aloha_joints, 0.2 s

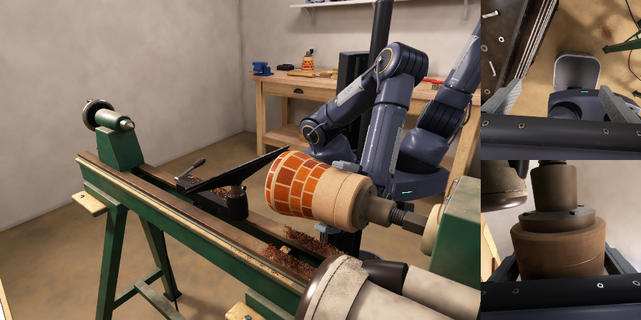R joints -34 60 -50 108 -128 84 85, 584 -344 1104, 63 -64 45, -33 31 89, 98. L joints -38 5 -15 82 -17 100 20, 377 192 1204, 0 0 -100, 0 -100 0, 110. Torso joints 499. Camera 1022 -511 1384, -91 3 -42, 6 100 -4
[-0.658, 0.094, -0.269, 1.431, -0.304, 1.747, 0.355, 1.00, -0.597, 1.044, -0.875, 1.879, -2.237, 1.472, 1.485, 0.89, 0.499]

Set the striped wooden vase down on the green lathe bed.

[-0.659, 0.092, -0.269, 1.435, -0.304, 1.746, 0.356, 1.00, -0.580, 1.077, -0.889, 1.863, -2.236, 1.528, 1.505, 0.81, 0.500]
